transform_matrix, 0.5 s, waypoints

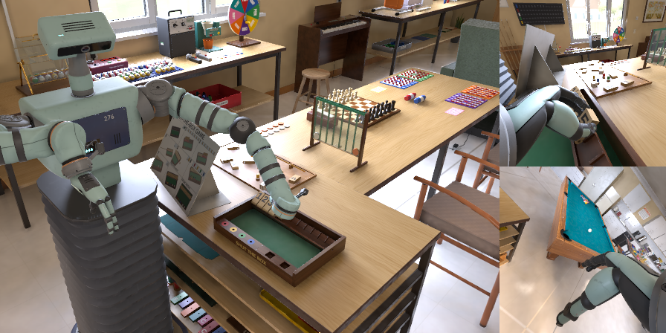R 433 -175 382, 0 0 -100, 100 0 0, 81, tips 13 -10 103, 20 89 104, 5 90 105. L 406 492 87, -9 65 -75, 100 3 -8, 22, tips 13 -23 104, 20 -57 105, 6 -58 105. Base. Camera 1228 -469 973, -63 60 -50, 69 73 1
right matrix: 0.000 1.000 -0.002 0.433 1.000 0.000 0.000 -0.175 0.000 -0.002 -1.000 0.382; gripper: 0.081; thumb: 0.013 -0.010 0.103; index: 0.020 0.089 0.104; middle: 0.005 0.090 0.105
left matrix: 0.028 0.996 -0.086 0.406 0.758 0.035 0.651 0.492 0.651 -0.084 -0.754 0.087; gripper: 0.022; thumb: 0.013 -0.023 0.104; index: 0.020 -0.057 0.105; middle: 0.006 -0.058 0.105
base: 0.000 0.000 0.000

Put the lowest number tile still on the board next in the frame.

right matrix: 0.000 1.000 -0.002 0.434 1.000 0.000 0.000 -0.174 0.000 -0.002 -1.000 0.381
left matrix: 0.014 1.000 -0.023 0.404 0.760 0.004 0.650 0.490 0.650 -0.026 -0.759 0.083; gripper: 0.008; thumb: 0.014 -0.035 0.101; index: 0.019 -0.050 0.104; middle: 0.005 -0.052 0.103
